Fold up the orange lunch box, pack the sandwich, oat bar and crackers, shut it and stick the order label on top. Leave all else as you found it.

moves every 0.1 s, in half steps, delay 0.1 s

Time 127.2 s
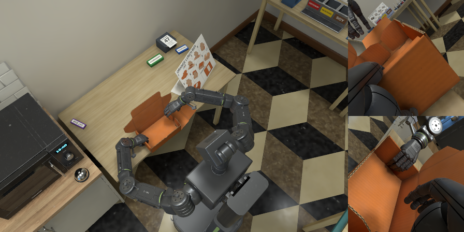C560 R483879472483597514415493448070t513498604i518581606m503580605r490581602l477580590e580844464 L438906431514598514424520438005t513468603i517451604m503451604r489451602l477446592e433847345

R507498504497502500500
R541482514486514501500
R582466528472528502500
R614460542463540503500
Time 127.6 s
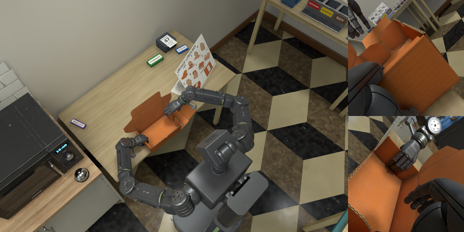C560 R484879473483598513414492450070t513498604i518581606m503580605r490581602l477580590e582843464 L438906431515598514424520438005t513468603i517451604m503451604r489451602l477446592e433847345

R632468552461544506500
R638490566467544517500
R643514576478542529500
R639536580488540535500e620424453
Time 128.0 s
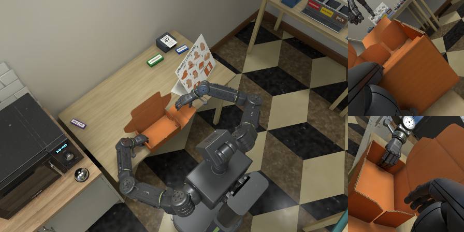C560 R503873480481598497406481473070t513498604i518581606m503580605r490581602l477580590e601836462 L438906431514598514424520438005t513468603i517451604m503451604r489451602l477446592e433847345

R628554578493538539500
R591584565496532544500e549510461
R552612547496526547500e515604449
R497622521498514543500e476668442
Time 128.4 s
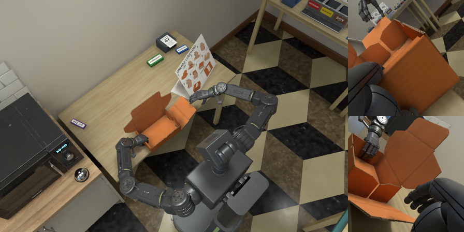C560 R522880491460592497409460493070t513498604i517581606m503580605r490581602l477580590e617827455 L438906431514598514424520438005t513468603i517451604m503451604r489451602l477446592e433848345

R457614498498506533500e446674446
R448578487500500518500e446626462
R459542486501498508500e462570480
R479516490e484526491
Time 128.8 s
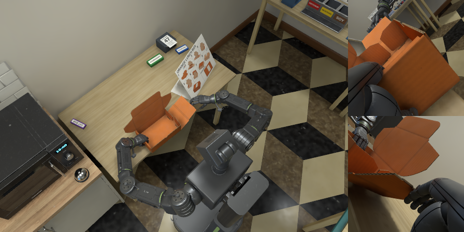C560 R520897494442581498419442499070t513498604i517581606m503580605r490581602l477580590e611852447 L438906431514598514424520438005t513468603i517451604m503451604r489451602l477446592e433847345

hold
R497502497
hold
hold
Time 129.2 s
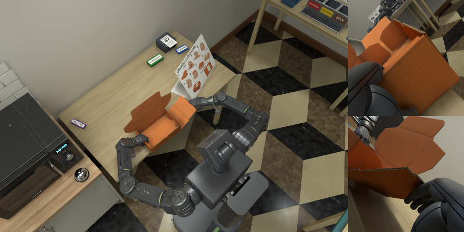C560 R517899493441581498419441498070t513498604i517581606m503580605r490581602l477580590e609855446 L438906431514598514424520438005t513468603i517451604m503451604r489451602l477446592e433847345

L503520497497498500500
R484496488500498503500 L504522498496498502500
R455488472499494504500 L504522498495498503500
R431476457498488509500 L504522498493498502500
R418466445498478514500 L503522497e502500507
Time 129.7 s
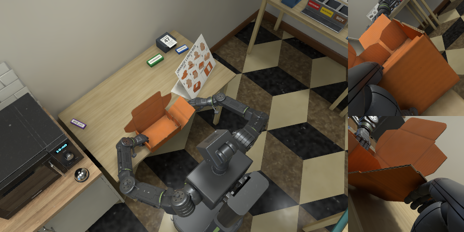C560 R514898491440580497420440497070t513498604i517581606m503580605r490581602l477580590e609856446 L438906431512598513424518437005t513468603i517451604m503451604r489451602l477446592e433847346

R416458441500470516500
R415452440498466514500e451512521
R415452440499468510500
R413458439499472504500
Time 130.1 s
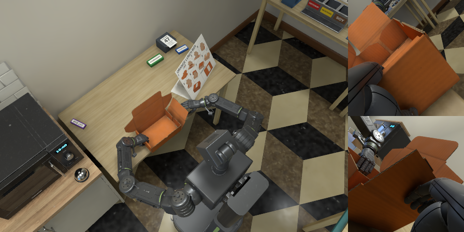C560 R501892481435575487426434486070t513498604i517580606m503580605r490581602l477580590e602859447 L438906431512599512424517437005t513468603i517451604m503451604r489451602l477446592e432846346

R413472436499476504500t500501500i500499499m500499500r500498500 Ll500501500
R411492434498478509500
R423508442500476500500t500502500l499500500
R443520453508474481500t500501500i502503500
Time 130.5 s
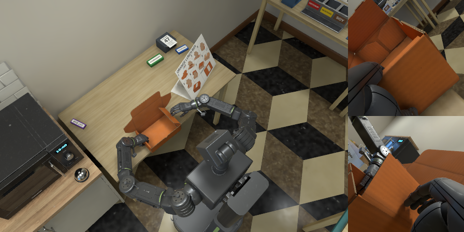C560 R487888471435573478431432476066t513499604i516576605m503579605r490580602l477580590e593861450 L438906431512599512424517437005t513468602i517451604m503451604r489451602l477447592e432846346

R459526470518470460500t500503500i501498500m500499500r500497500l500498501e445462545 Ll500501500
R475530486526468448500t500509501i501493501m500497500
R481532497528466445500t501521500i500486500m500494500r500494500l500497501
R483532504531466445500t500516500i500490500m500496500r500494500l500495501 Ll501502500
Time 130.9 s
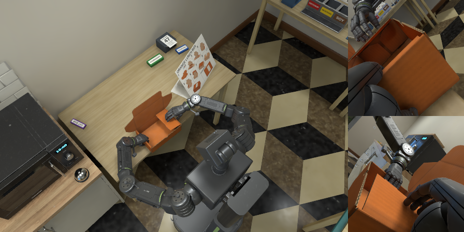C560 R481893466458588476424452457059t513504605i517574605m503577605r490576602l477577591e581856457 L438906431511599511424516437005t513468603i517451604m503451604r489451602l476447592e432846346

R486528504528472455500t500506500i500496500m500499500
R487520502520482470500t499502500m500502500
hold
Rt499507499i500496500m500496500r500495500l500496500
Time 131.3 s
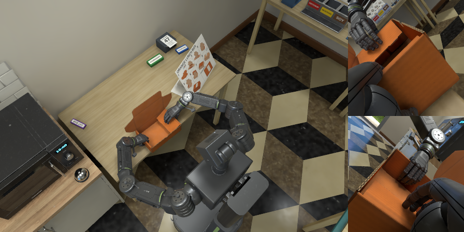C560 R481896467478596484423473443053t513507605i517570605m503576605r490572602l477573592e574852461 L438906431511599511424516437005t513468603i517451604m503451604r489451602l477448592e432846346

Rl500495500 Ll500502499
Ri500495500
Rt500507500i500494500m500497500r500499500l500497500
hold
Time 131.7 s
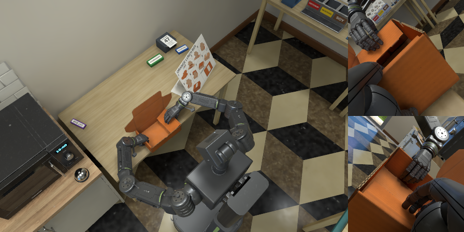C560 R480896467479597484423474442049t513509604i517569605m503572605r490568603l477568592e573852461 L438906431511599511424516437005t513468603i517451604m503451604r489451602l477449591e432846346

R498502499500498500500
R499506502504496495500t500508500i500496500l500499500 Ll501500500
R497510503507492492500
R496514505510488488500
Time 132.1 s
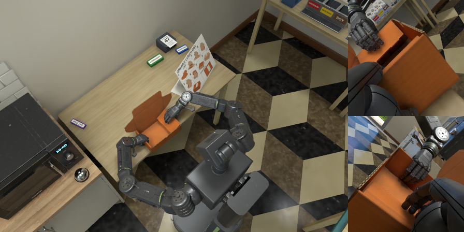C560 R481896467480597485423475441048t513509605i517568605m503571605r490568603l477566592e572852461 L438906431511599511424516437005t513468603i517451604m503451604r489451602l477449591e432846346

R495516506510488485500i500495500m500499500r500499500
R498516506513490485500 Ll500499500
R499516504514494483500t499507499i500494499m500498500l500498500
R502514504516498482500i500494499m500497500r500499500l500497500
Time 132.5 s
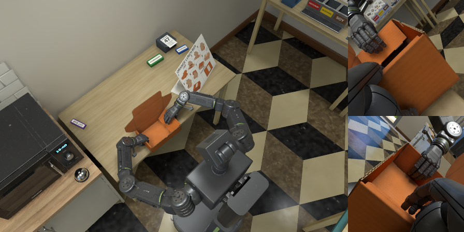C560 R481899469489599491426486435042t514513605i518566605m503569605r490567603l477565592e568850462 L438906431511599511424516437005t513468603i517451604m503451604r489451602l477448591e432846346

R502514504517500480500t499506499i500494499m500497500l500497500
R502512504517500480500i500495500m500497500l500498500
R500512503517500480500t500505500i500495500m500497500r500499499l500498500
R502510501517500480500i500495500m500497500l500497500
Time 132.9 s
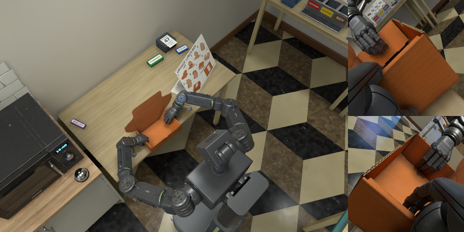C560 R481900469498600498425498434034t513517604i518562605m503566605r490567603l477563592e566849462 L438906431512599511424516437005t513468603i517451604m503451604r489451602l477447591e432846346

R502508501517500480500t500504500i500495500r500499500
R503506503510498488500t500505499i499494499m500497499l500497500
R503506503504498495500t500506499m500497500r500499500l500497500
R503504503499498502500t501507499i500494499m500497500
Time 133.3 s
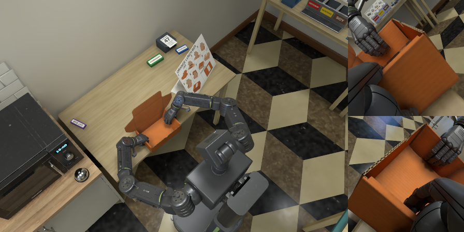C560 R482901470507600506426510434027t513521604i517558605m503563605r490566602l477559592e564847463 L438906431512599511424516437005t513468603i517451604m503451604r489451602l477447591e432846346

R503504503496498505500t501507499i500494499m500497500r500498500
R503504503495498506500t501507498i500492499m500497499l500498500
R503504503495498506500t501508498i500491498m500497499
R505502504490498512500t501509498i500490498m500497500r500498500l500498500
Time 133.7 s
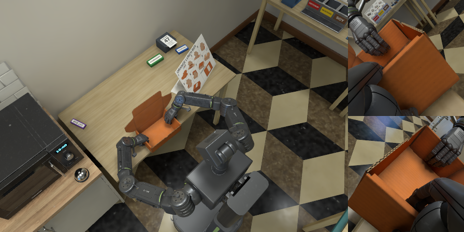C560 R482902470505600504426507433022t513524603i518558605m503559604r490564602l476557592e565847463 L438907431512599511424516437005t513468603i517451604m503451604r489451602l477447591e432846346

R506500505486500517500t501510498i500489498m500497500
R508500507479500521500t501512497i499488497r500498500
R508498507478500523500t501513496i499486496m500495498r500498500l500498500e518512494
R508498507476500524500t501514496i499485496r500498500e516512493
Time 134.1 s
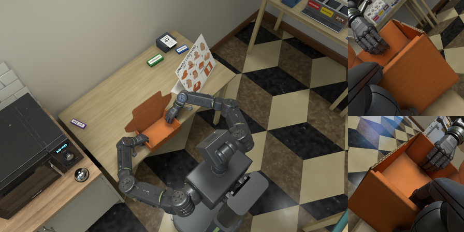C560 R483901470496600497426495433019t513526603i517557605m503558605r490562602l476555592e567849462 L438907431512599511424516437005t513468603i517451604m503451604r489451602l477447591e432846346

R506498505478500526500t502514496i500484496m500494499r500497500
R506498505478500526500t502515496i500483495m500494499l501498500
R506498505479500524500t502516495i500482494m500493498r500497499l501497499
R505498504484500518500t502518494i499481493m501492497r500497499
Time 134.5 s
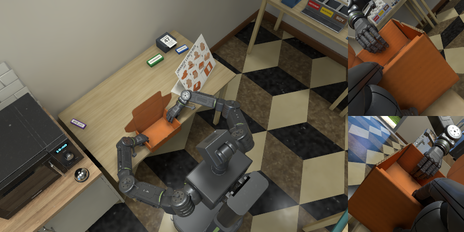C560 R483901471483597485428477434017t513527603i518557606m503557605r490559602l476556592e569851461 L438907431512599511424516437005t513468603i517451604m503451604r489451602l477447591e432846346

hold
Rt503519493i499480493m501491497
Rt503521492r500498500
Rt503522491i500479492
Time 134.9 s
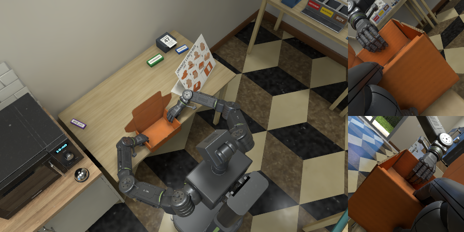C560 R483901471477595480430469435016t513527603i517556606m504556605r490557601l476556592e570853460 L438907431512599511424516437005t513468603i517451604m503451604r489451602l477447591e432846346

hold
Rt503524490i499478491m500491496r500497500
hold
R502500501504502495500t503526488i497477490r500497499
R500500500513502485500t504527488i497476490m500490496r500496499
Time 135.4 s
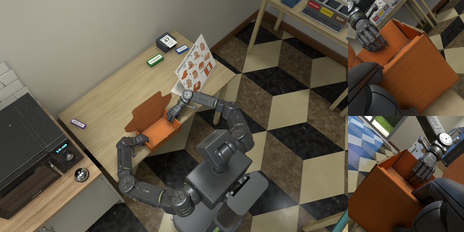C560 R483901471477595480430469435016t513527603i520556606m504556605r490556602l477556592e570853460 L438907431512599511424516437005t513468603i517451604m503451604r489451602l477447591e432846346

R497500497522502474500
R494502498527500468500t505528486i503476490m500489495
R493504496530500465500t506530485
R494506495531500466500t506531484i502476490
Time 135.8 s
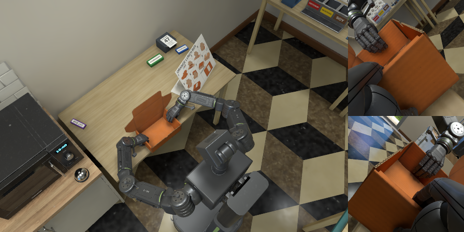C560 R483901471489599490427486433015t513527604i516555605m503555604r489555602l477553591e569851461 L438907431512599511424516437005t513468603i517451604m503451604r489451602l477447591e432846346

R497506497524502476500t505533482i500476489r500497499l500499500
R502504501508502491500t505535481
R505504504493500508500t504537479
R508502507482500518500
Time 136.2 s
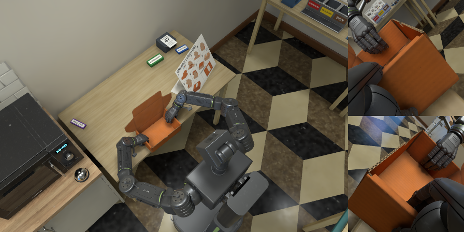C560 R483901470500600501426500433015t513525604i516553604m503554603r489554601l477552591e566848463 L438907431512599511424516437005t513468603i517451604m503451604r489451602l477447591e433846346

R508500507478500523500t506538477i501476489l500499500
R508500507476502524500
R508498507478500526500
R508498507478502526500t506536479i501474488m501490496r501496499l501498500
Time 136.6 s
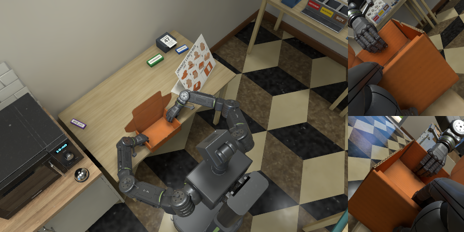C560 R483901471488599489427483433014t513528603i515554605m503554604r489555601l476553592e568850462 L438907431512599511424516437005t513468603i517451604m503451604r489451602l477447591e432846346

R505498504482500521500t505534480l501497500e508512494
R502498504
Rt505531482i499477489r500497499l500495499
R498500499496502502500t505532482i499476489m500491497r500497499l500495499
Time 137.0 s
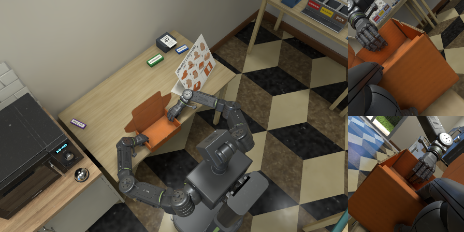C560 R484900471478595480430470435004t513532602i518548604m504550602r490552601l477553592e570852460 L438907431512599512424516437005t513468603i517451604m503451604r489451602l477447591e432846346

hold
hold
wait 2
R498508499501500498500t504527486i500483491m500496498r500499500l500496499
R498516499503500497500t503523490i500485493m500497499
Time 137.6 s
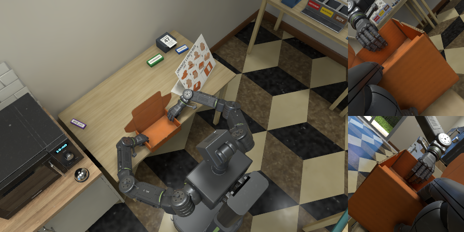C560 R484900471477595479430469436004t513531603i517547604m504548603r490550600l477551592e570852461 L438907431512599512424517437005t513468603i517451604m503451604r489451602l477447591e432846346

R498522499505500494500t503520492i500487494m500498499r500500501
R498526499505500494500t503518494i499488495m500499500
R501528498t501516495i497490496
R498530499503502497500t502514496m500499500r500499500l501497499
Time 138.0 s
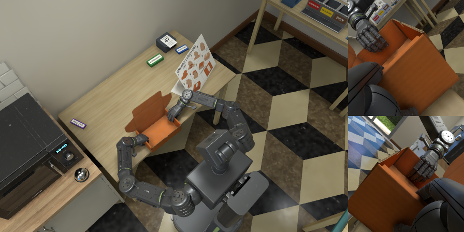C560 R484902471479596481429472435005t513531603i517548604m504549603r490550601l477551591e569852461 L438906431511599511424516437005t513468603i517451604m503451604r489451602l477447591e432846346

R498532499t502516493i500490496l501498500
R498530499500502497500i499491496l500499500
R498530499500500497500t501516494i499491497l500499500
R498534499t501515495
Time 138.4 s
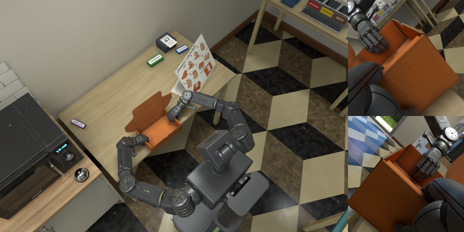C560 R484903471480597483429474434005t514531603i517548605m504549604r490550601l477552592e569853460 L438906431511599511424516437005t513468603i517451604m503451604r489451602l477447591e433846347

R498536499500502497500t501514495i500491497m500499500
R501534498l501499500
R501532498497502497500i500492497
hold
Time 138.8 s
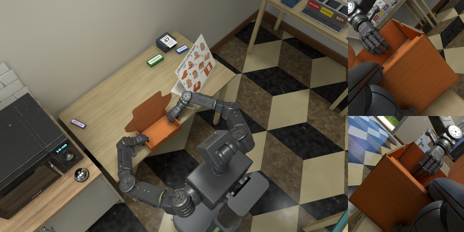C560 R484905471481597485429476434005t514531603i517547605m504549604r490550601l476553592e568853460 L438906431511599511424516437005t513468603i517451604m503451604r489451602l477447591e433846347

hold
hold
hold
R500522497502504489500 L503518497493496505500
R498516496510504479500 L503516497488496511500
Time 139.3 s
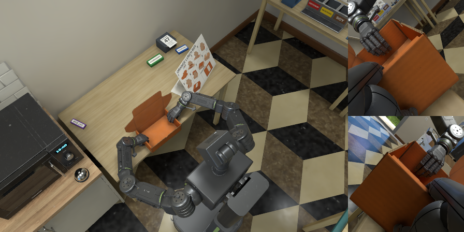C560 R484905471481597486429477433005t514531603i517547605m504549604r490550601l476554592e568853460 L438906431511599511424516437005t513468603i517451604m503451604r489451602l477447591e433846347

R497510495519506472500 L504512498484494515500
R493502496522506471500 L501510498483494517500
R474500496515502479500 L484508497487494512500r501502499
R454500498 L463508494
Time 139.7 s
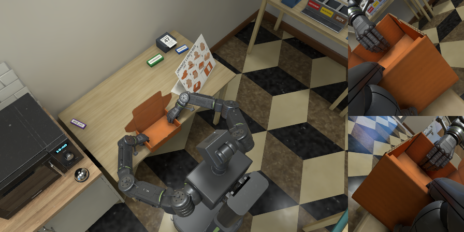C560 R484906471493600495426491433005t513531603i517548605m504549604r490550601l477552592e568851461 L438906431505600505425507434005t513467602i517450604m503450605r489450602l477448591e431843347

R436500498502498494500 L443508493496496505500
R428502498503496497500 L434508494499496502500
R423502500 L433508492499494502500
R423502500502496501500 L433508492
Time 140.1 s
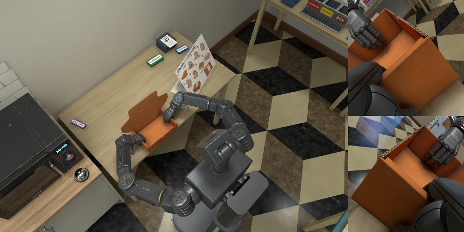C560 R476906472498600498426498433005t513531603i517548605m504549604r490550601l477551592e558850461 L431907431501600502426502433005t513467602i517450604m503450605r490450602l477448591e432842349

R423502500500496500500 L430508493497494500500
R426502500t501511496i500494497 L434508494t501490497i500504499m500503499r500501500
R446500498t500504499i500498499m500499500 L451508495t500497499i500501500m500501500
Rt500499500i500501500m500501500r500501500l500501500 L473506495500498500500t500501500i500499500m500499500r500499500l500499500
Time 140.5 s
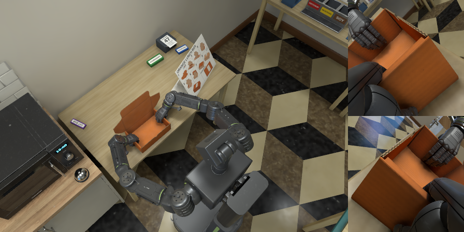C560 R464906472499600498428497431005t513531603i517548605m504549604r490550601l477551592e543848457 L421907430501600501428502431005t513467602i517450604m503450605r490450602l477448591e433842353

Rt500499500i500501500m500502500r500502500l500502500 Lt500501500i500499500m500499500r500499500l500498500
Rt500499500i500502500m500503500r500503500l500503500 Lt500502500i500498500m500498500r500498500l500497500
Rt500498500i500503500m500503500r500503500l500503500 Lt500502500i500497500m500497500r500497500l500497500
Rt500494500i500508500m500506500r500506500l500507500 Lt500507500i500494500m500493500r500493500l500494500
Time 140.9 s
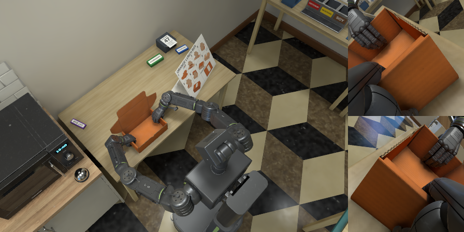C560 R460906472499600498428498431009t513528604i517549605m504551604r490551601l477553592e539847456 L417907430501600502428502430009t513469603i517448604m503448605r490448602l477446591e434841355

Rt500487501i500513501m500511501r500511501l500511500 Lt500514501i500488500m500488500r500490500l500489500
Rt500483501i500517501m500516501r500514501l500514500 Lt499519502i500483501m500485501r500484500l500484501
Rt500486501i500514501m500513501r500512501l500513500 Lt499516501i500488501m500488500r500488500
Ri500508500r500509500 Lr500492500
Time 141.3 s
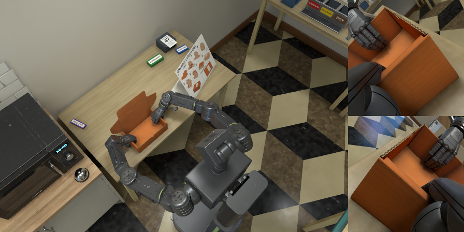C560 R460906472499600498428498431033t513517604i517562606m504562605r490562602l477565592e539847456 L417907430501600502428502430033t513482604i517436605m503436605r490437602l477434592e434841355

Rt500496500m500503500
hold
hold
hold
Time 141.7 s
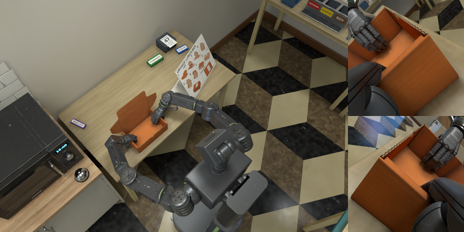C560 R460906472499600498428498431049t513508605i517570606m504570605r490571602l477573592e539847456 L417907430501600502429502430049t512492604i517430606m503429605r490429602l477427592e434841355

hold
R503490497t500497500i500503500m500503500r500502500l500502500 L502494494t500502500i500497500m501498500r500498500l500498499
R504452495499500502500t500495500i500505500m500506500r500505500e517482517 L507454495501500498500t500505500i500494500m501495500r500495500l500496499
R507406495496500505500l500502500 L511408494503498497500t500505500m500495500r500495500e461458459
R514370493493504508500m500503500l500502499 L515366489505496494500
R522358490492510509500t499500500m499500500r500499500l500501500 L514352480507490492500t500502500r500498500l500499499
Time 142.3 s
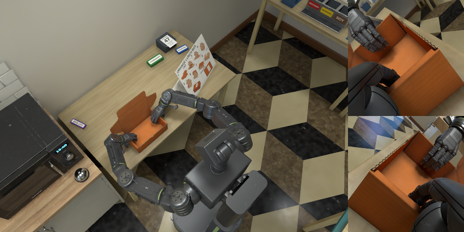C560 R460898472498600497428497431059t513504605i517575606m504575605r490576602l477575592e541845458 L417900430502600502429503430058t512496604i517425606m503425605r490425602l476423591e432839352

R535374496496518507500t500506500i500498500m500498500 L508360472507476492500t500507500i500494500m500494500r500493500l500494498
R549396505500524506500t500501500i500499500 L499378470502462494500t500509500i500492500m500491500r500491500l500493497
R562414519506528502500t500505500i500497500m500498500 L489396464500448497500m500493500r500493500e468446414
R575428530507530501500t500498500i501500500m499500500 L480406462497438497500l500495498e474442417
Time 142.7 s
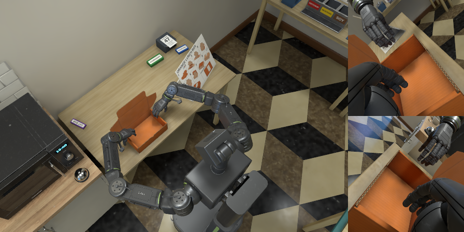C560 R465879472493600497422493438055t513507605i517574606m504574605r490575602l477576591e553840464 L418878427504600506439507421073t512504604i517418606m503418605r489417602l477419589e424830339

R587434540508532499500m500501500 L472414455496432499500i500499500e479440416
R594438547508532499500i500501500m500501500 L466420450496430499500e486444422
R603442555510534501500 L460424445494430500500e491448424
R609444560510534501500 L456428441494430500500e496452428
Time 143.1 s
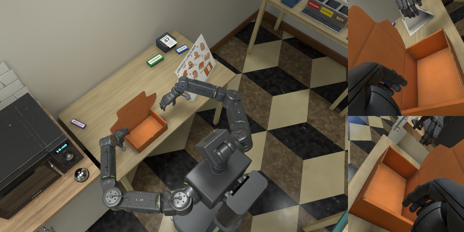C560 R479868479493600503412495452056t513505605i518574606m503574605r490574602l477576591e569836468 L414865420502600504471505404077t512506604i517416606m503416605r489415602l477416588e420821325

R617446566511534499500 L451434437494430500500e499454433
R623450571510532498500 L447440436494430500500
R628454578510532498500 L441450434494430500500
R634458583510532498500 L441458434496432502500
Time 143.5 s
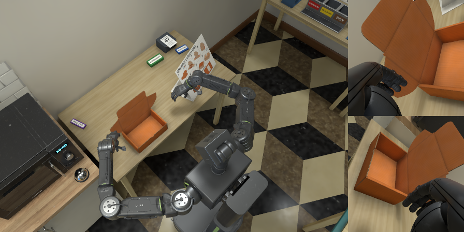C560 R497860490494599510405497469056t513505605i518574606m503574605r490574602l477576591e587830468 L406855410500600502509502400077t512506604i517416606m503416605r489415602l477416588e420813314

R642460590511534499500 L455472451497450500500
R649464594511534499500 L475482471
R655468599511534499500
R651472598510532498500
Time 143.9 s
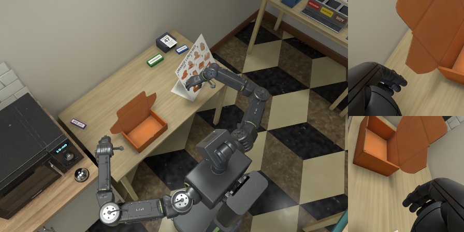C560 R519854504497599516401499487056t513505605i518574606m503574605r490574602l477576591e603823464 L399850403500600500534500406077t512506604i517416606m503416605r489415602l477416588e421810307

R612480572507524498500
R565488540
hold
hold
